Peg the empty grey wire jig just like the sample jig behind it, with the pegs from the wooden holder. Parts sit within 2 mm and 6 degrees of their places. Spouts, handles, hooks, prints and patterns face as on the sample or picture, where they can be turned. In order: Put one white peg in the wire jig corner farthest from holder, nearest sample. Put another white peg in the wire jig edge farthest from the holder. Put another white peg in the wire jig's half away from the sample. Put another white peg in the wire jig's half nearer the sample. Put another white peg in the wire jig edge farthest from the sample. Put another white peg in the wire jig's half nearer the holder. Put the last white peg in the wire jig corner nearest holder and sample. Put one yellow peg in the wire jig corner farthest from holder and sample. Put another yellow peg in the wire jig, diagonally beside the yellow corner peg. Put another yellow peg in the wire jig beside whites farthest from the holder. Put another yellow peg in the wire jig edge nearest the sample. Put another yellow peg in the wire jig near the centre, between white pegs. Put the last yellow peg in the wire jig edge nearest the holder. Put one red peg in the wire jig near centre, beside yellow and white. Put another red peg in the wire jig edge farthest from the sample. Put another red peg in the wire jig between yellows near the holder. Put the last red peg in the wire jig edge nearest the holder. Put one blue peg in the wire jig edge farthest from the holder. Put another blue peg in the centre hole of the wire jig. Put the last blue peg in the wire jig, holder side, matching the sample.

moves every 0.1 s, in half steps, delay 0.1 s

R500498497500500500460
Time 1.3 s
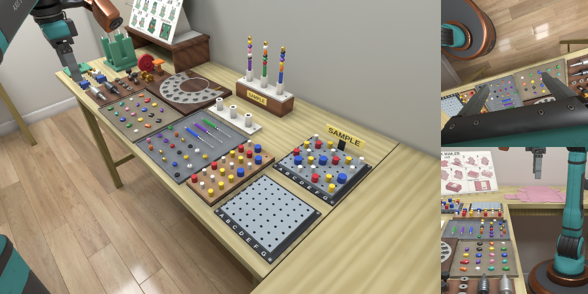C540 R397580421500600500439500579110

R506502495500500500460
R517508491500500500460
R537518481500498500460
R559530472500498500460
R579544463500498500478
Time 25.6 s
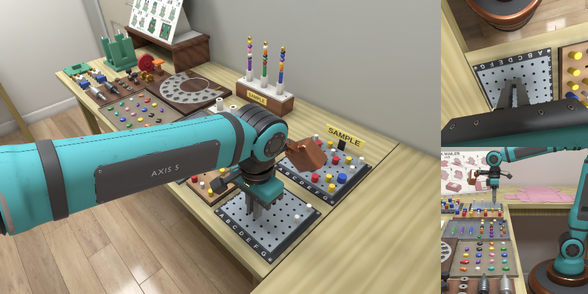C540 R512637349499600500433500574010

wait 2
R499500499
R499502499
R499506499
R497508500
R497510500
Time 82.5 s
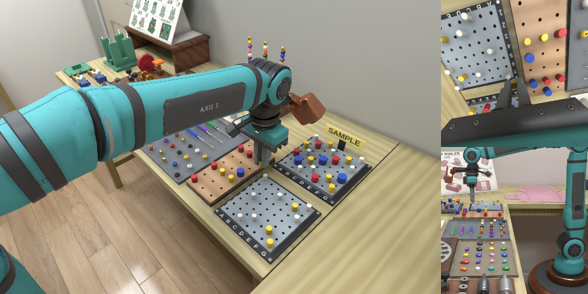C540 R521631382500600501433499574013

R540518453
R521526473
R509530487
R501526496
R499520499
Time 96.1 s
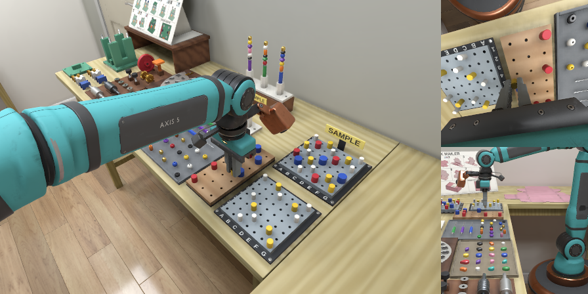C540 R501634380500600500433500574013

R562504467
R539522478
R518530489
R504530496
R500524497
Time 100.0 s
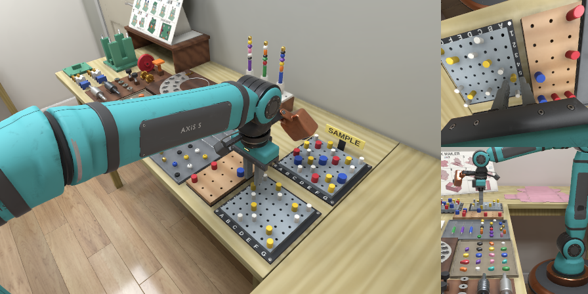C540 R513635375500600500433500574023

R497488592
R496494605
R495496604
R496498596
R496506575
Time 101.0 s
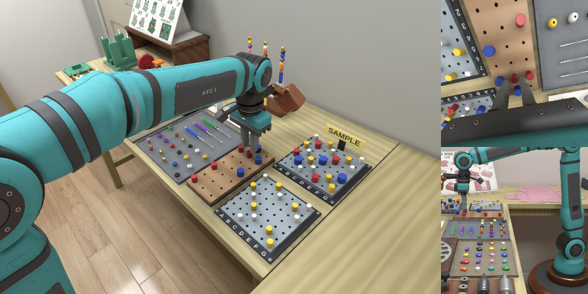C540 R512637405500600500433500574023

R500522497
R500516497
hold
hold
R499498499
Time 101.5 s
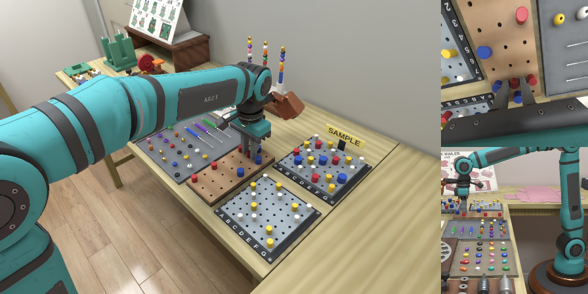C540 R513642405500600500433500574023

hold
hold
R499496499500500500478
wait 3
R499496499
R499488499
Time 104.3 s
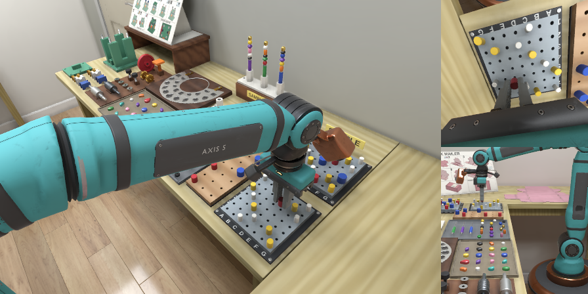C540 R529637356500600500433500574015

hold
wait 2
R497502500
R497504500
R497508500
R499508499
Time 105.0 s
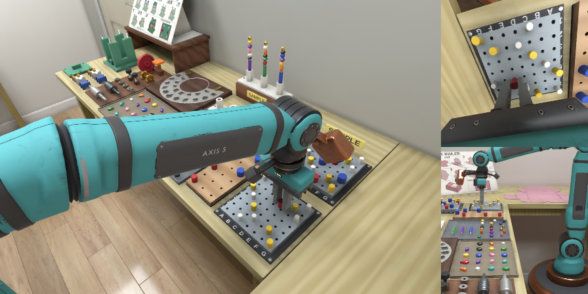C540 R529638357500600500433500574015

R499510499
R499512499
R499512499
R499512499
hold
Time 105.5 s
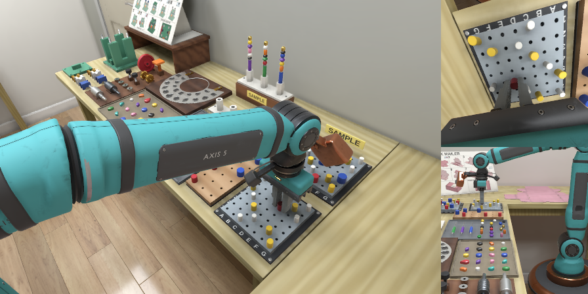C540 R529641357500600500433500574015

hold
hold
R499500499500500500511
hold
hold
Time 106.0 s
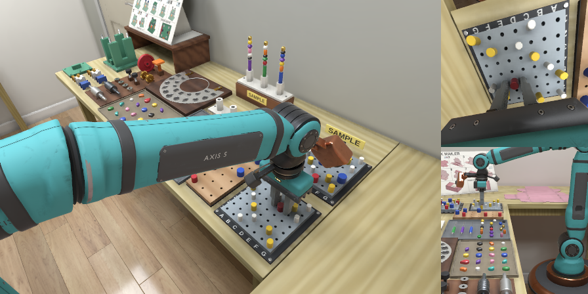C540 R529642356500600500433500574026

hold
R499494499
R499486499
R500474500
R500462500
R493458502
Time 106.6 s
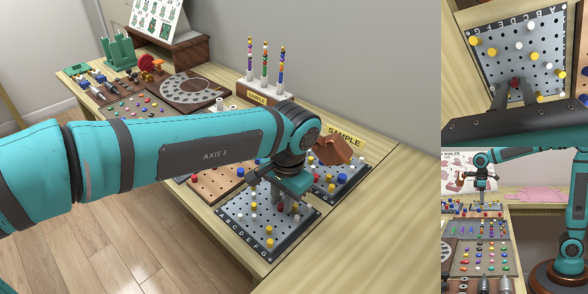C540 R529640356500600500433500574026

R479462508
R458468516
R433476528
R410482539
R392490547
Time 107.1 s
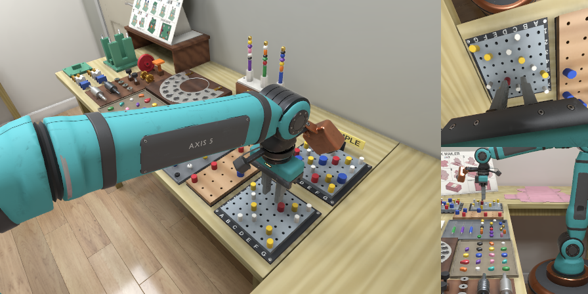C540 R521633360500600500433500574026

R382494555
R376498555
R375498557
R374498555
R378500554
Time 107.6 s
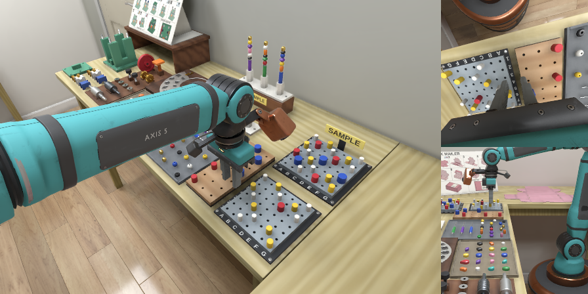C540 R497632371500600499433501574026

R386500551
R403502544
R427512533
R451522521
R475534510
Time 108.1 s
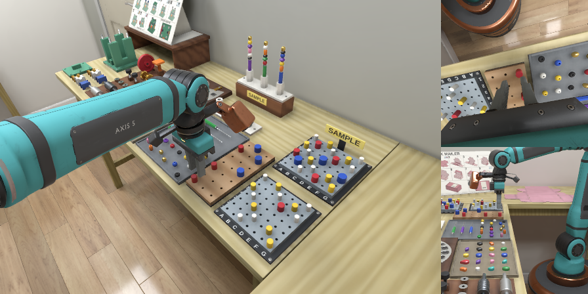C540 R476633381501600500432501574026

R489536503
R497534500
R499526499
R499518499
R499510499
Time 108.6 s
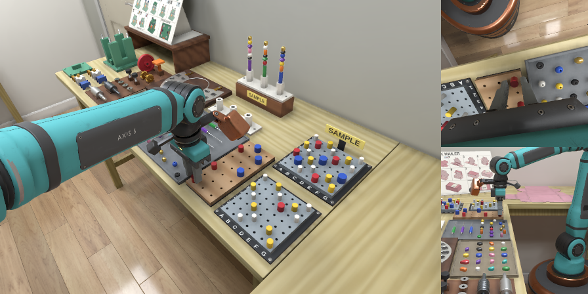C540 R474641382500600500433500574026

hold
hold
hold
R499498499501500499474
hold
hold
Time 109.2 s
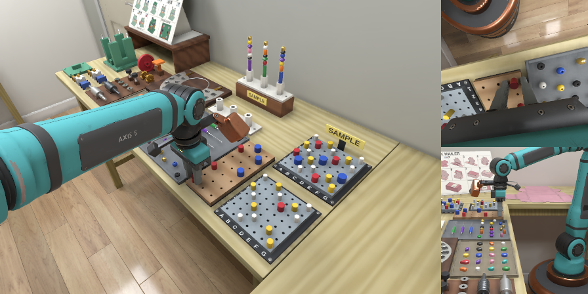C540 R474642382500600500433500574026

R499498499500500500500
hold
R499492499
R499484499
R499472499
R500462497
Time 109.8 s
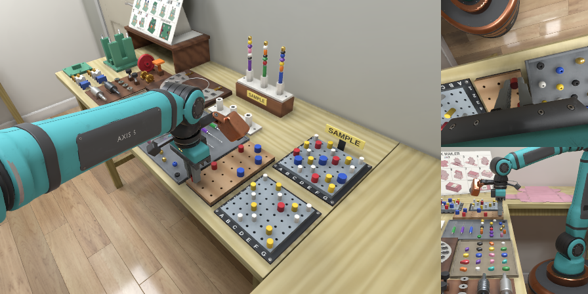C540 R474641382500600500433500574015

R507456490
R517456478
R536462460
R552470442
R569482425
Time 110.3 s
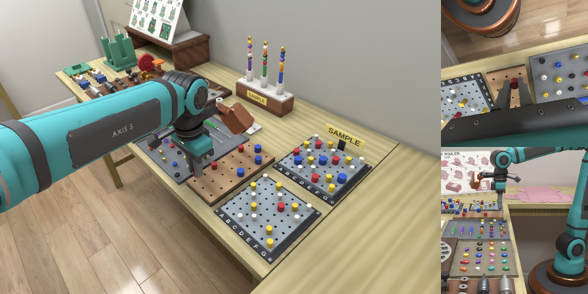C540 R478632378500600500433500574016

R577490413
R582496407
R585498407
R585498407
R585498407
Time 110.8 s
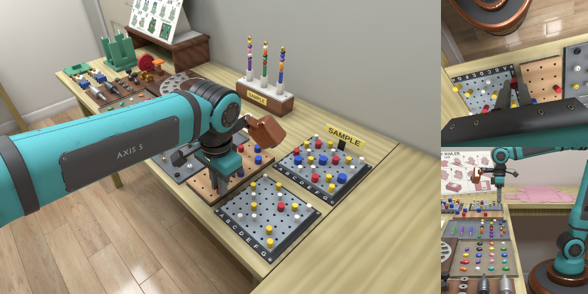C540 R494631360499600501433499574015

R579498413
R572500417
R558508436
R541518451
R524528473
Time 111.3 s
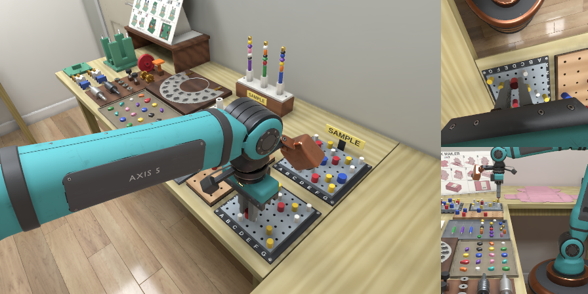C540 R510631344500600501433499574015

R511532485
R501528496
R499522499
hold
hold
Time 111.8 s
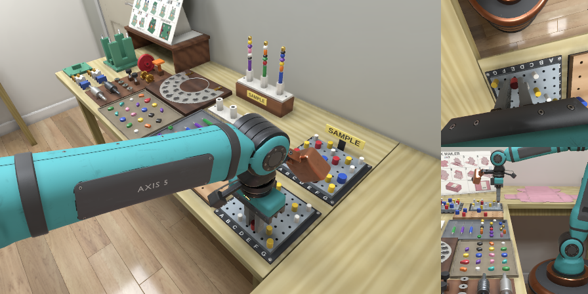C540 R512637341500600500433500574015

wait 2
R499500499
R499502499
R499506499
R499508499
R499510499
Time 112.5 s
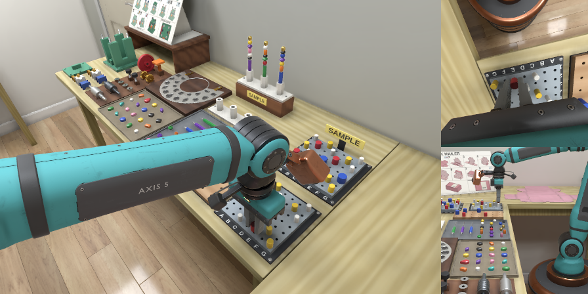C540 R512639341500600500433500574015

R499510499
R499512499
R499512499
R499510499
R499506499
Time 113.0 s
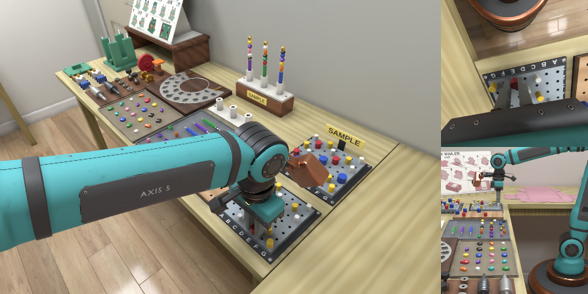C540 R512641341500600500433500574015

hold
hold
R499498499
hold
hold
hold
R499498499500500500511
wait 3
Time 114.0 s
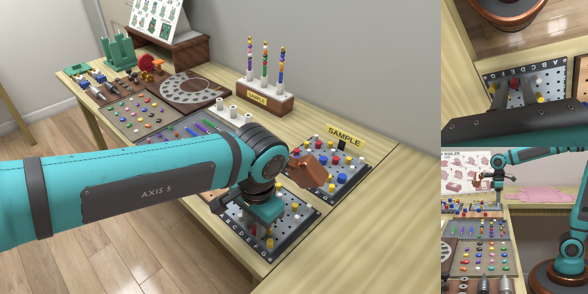C540 R512642341500600500433500574026

R499496499
R499488499
R499480499
R499468499
R497462503
R497460516
R495466536
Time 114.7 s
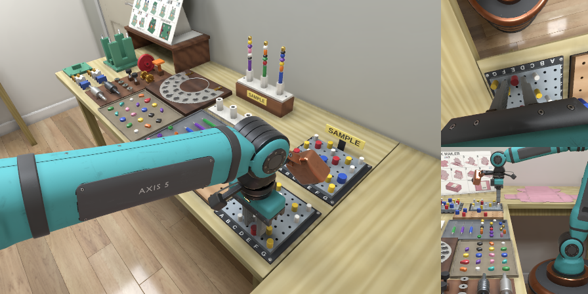C540 R512638341500600500433500574026

R493474564
R493482591
R490490612
R490494624
R489498631
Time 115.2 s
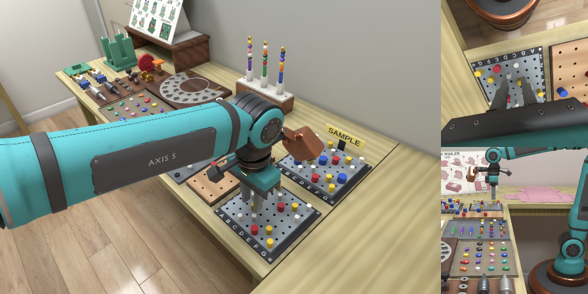C540 R511633355500600500433500574026

R489498634
R489498634
R488498632
R489498631
R489498631
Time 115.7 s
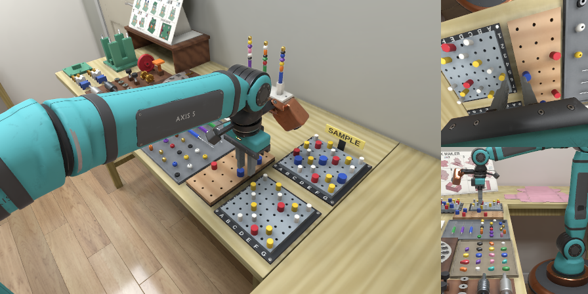C540 R509632383500600500433501574026

R491498622
R491502608
R492510582
R494520554
R497530527
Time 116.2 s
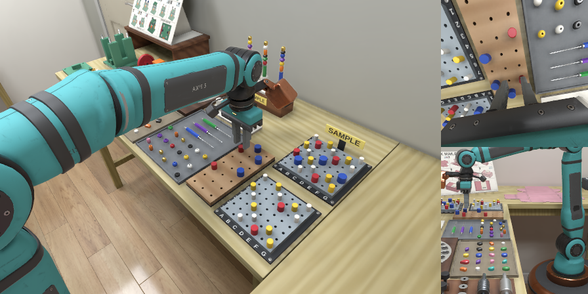C540 R507633408500600500432500574026

R499534510
R499532501
R499528499
R500520497
R500512497
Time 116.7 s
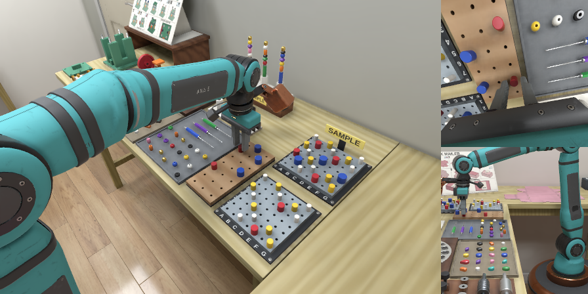C540 R506640411500600500433500574026

hold
hold
hold
R500498497500500500474
hold
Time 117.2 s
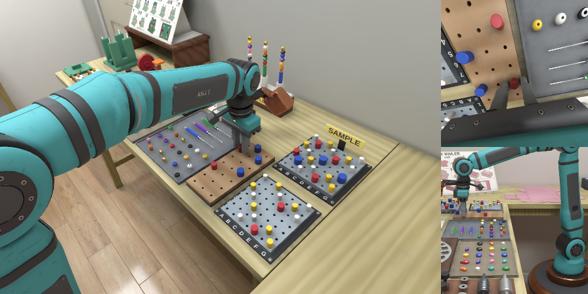C540 R507642411500600500433500574026

hold
R499498499
hold
R499494499
R499486499
R499474499
R499462499
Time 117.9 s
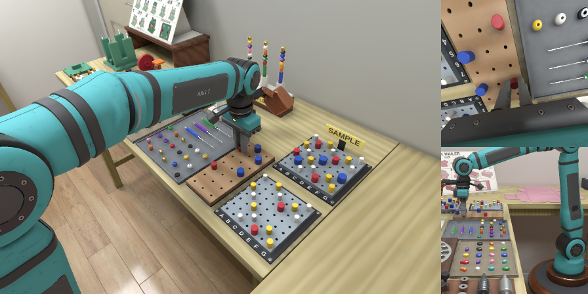C540 R507641411500600500433500574015

R502456491
R506454478
R515460457
R524468435
R531478415
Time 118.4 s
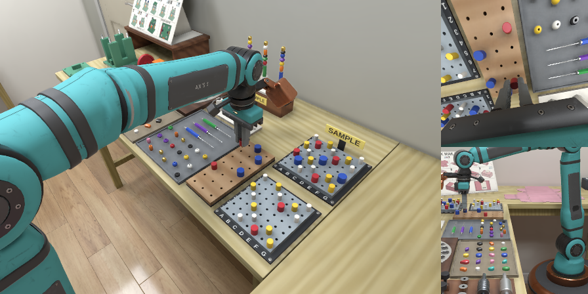C540 R508633408500600500432500574015

R536488401
R540494393
R540496391
R537498396
R535498405
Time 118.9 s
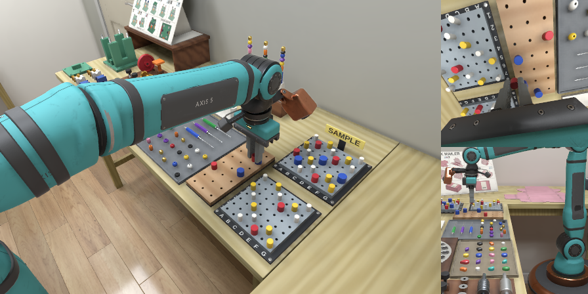C540 R515631389500600501433499574015

R529506421
R521514441
R512526463
R505530483
R501528493
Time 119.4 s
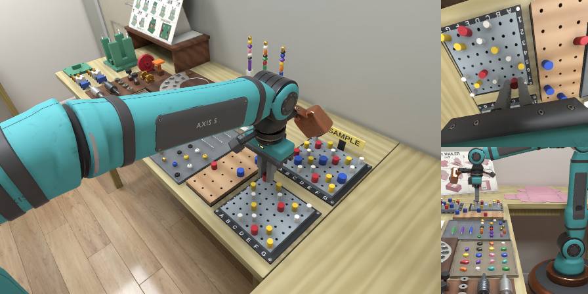C540 R521634373500600500433500574015

R499522499
R499512499
hold
R499500499
hold
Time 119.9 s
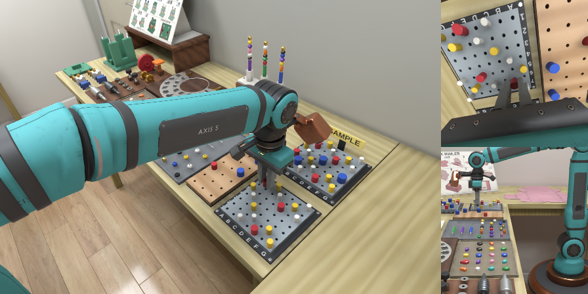C540 R521638373500600500433500574015

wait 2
R497500500
R497504500
R497508500
R499510499
R499512499
R500512500
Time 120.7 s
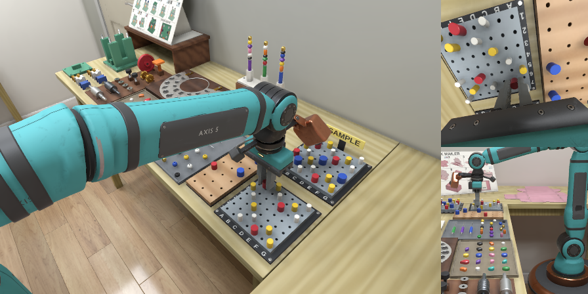C540 R521640373500600500433500574015

R499514499
R499512499
R499506499
hold
hold
R499498499
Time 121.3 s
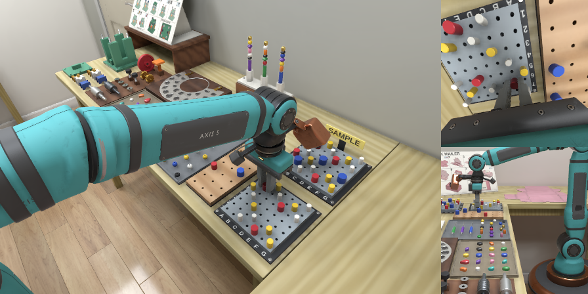C540 R521642373500600500433500574015

hold
hold
hold
R499498499500500500511
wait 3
R499496499
R499490499
R499482499
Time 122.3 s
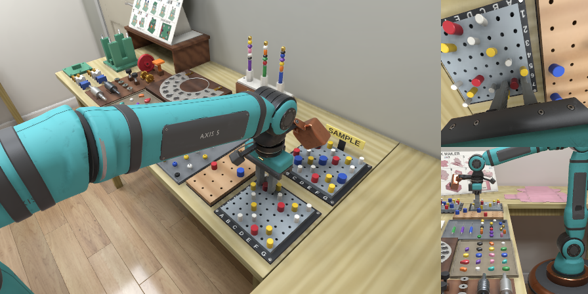C540 R521642373500600500433500574026

R500470500
R497462500
R490460505
R476464511
R456472525
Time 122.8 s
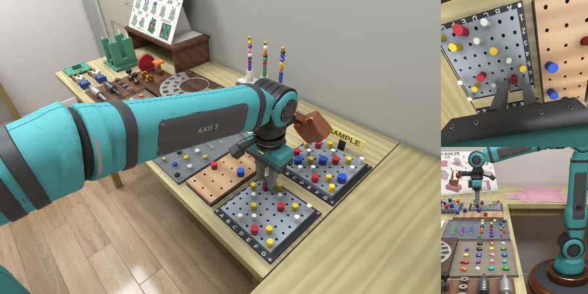C540 R521636373500600500433500574026

R438480535
R420488546
R410494551
R405498554
R405498554
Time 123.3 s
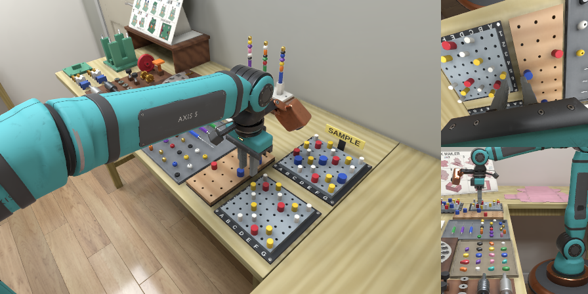C540 R508633381500600500433500574026

R409496552
R419498548
R435506536
R453518525
R474528514
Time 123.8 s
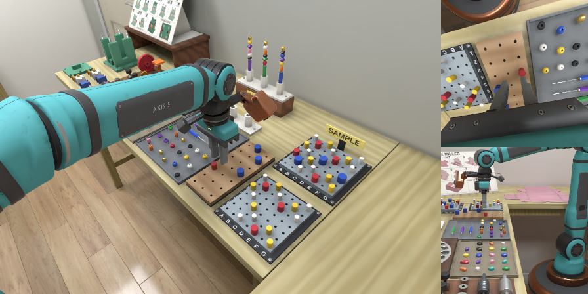C540 R490633392501600500433501574026

R487534505
R497534500
R499530499
R500522497
R500514497
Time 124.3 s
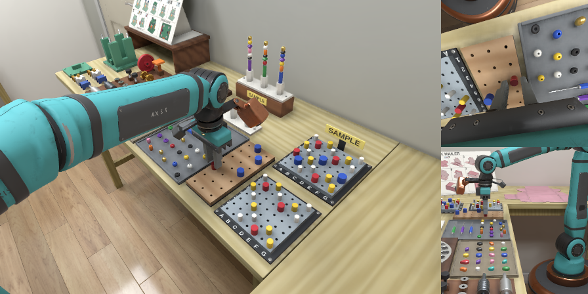C540 R487640394500600500433500574026

hold
hold
R499498499
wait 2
R499498499500500500474
hold
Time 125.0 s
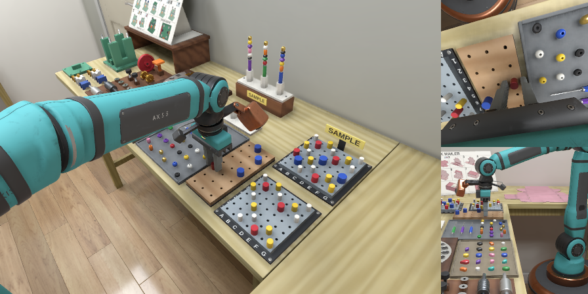C540 R487642394500600500433500574026

hold
hold
R499494499
R499488499
R499478499
R499466499
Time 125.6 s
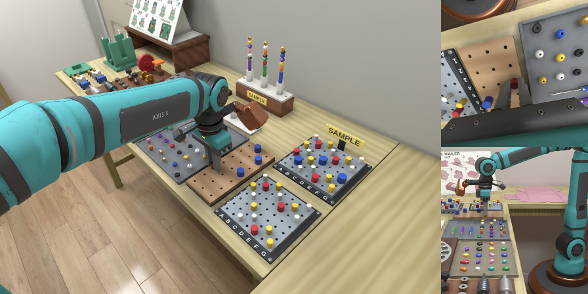C540 R487641393500600500433500574015

R504458493
R511454483
R522458464
R534466442
R546478423
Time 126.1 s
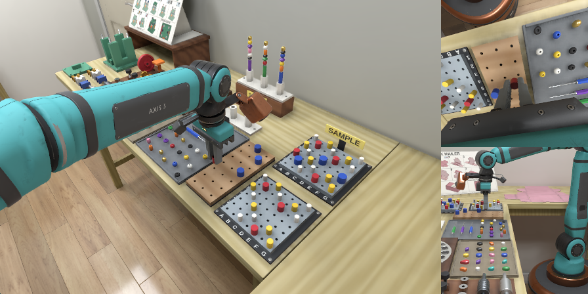C540 R489633390500600500433500574015

R555488410
R559494405
R558496407
R549504420
R537512439
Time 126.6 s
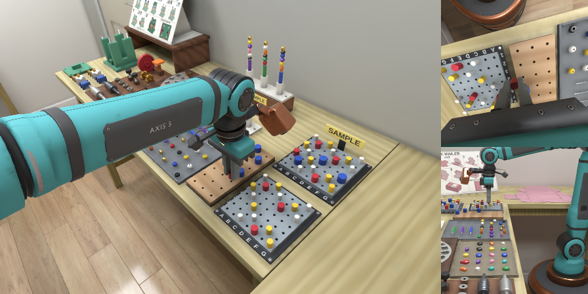C540 R501631372499600500433499574015

R522524461
R510530480
R502530491
R500524497
R499516499
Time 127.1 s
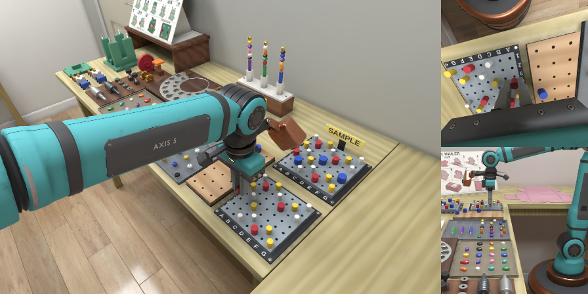C540 R505636366500600500433500574015

hold
hold
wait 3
R500502500
R500506500
R499510499
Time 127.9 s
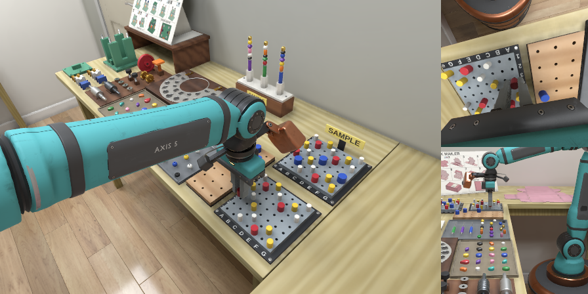C540 R505638366500600500433500574015

R499510499
R499510499
R499510499
R499512499
R499510499
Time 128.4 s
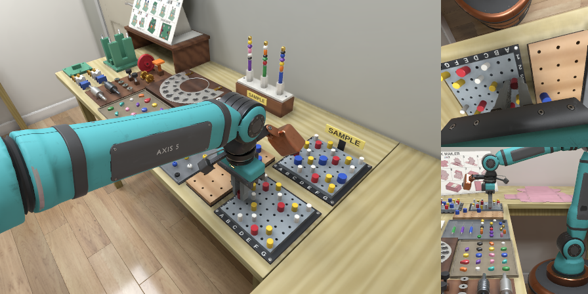C540 R505641366500600500433500574015

hold
hold
R499498499
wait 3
R499498499500500500515
hold
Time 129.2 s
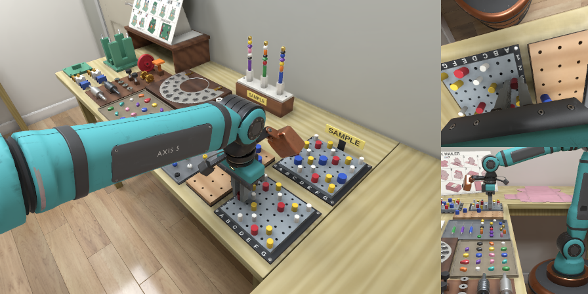C540 R505642366500600500433500574015

hold
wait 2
R499492499
R499484499
R499472499
R500462500
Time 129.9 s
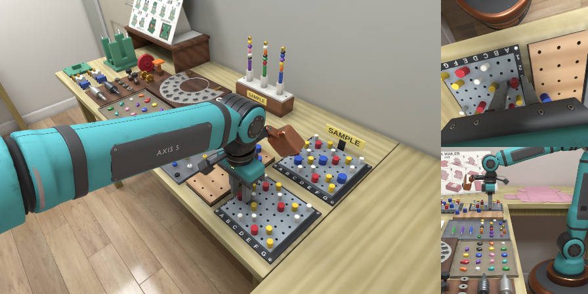C540 R505641366500600500433500574030

R502460510
R508462524
R515472549
R523478575
R530488598
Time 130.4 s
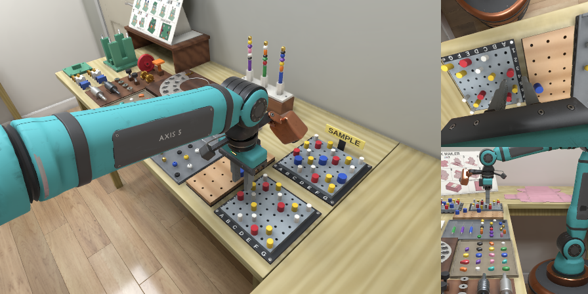C540 R506634369500600500433500574030

R535494613
R536498620
R538498624
R536498617
R533498609
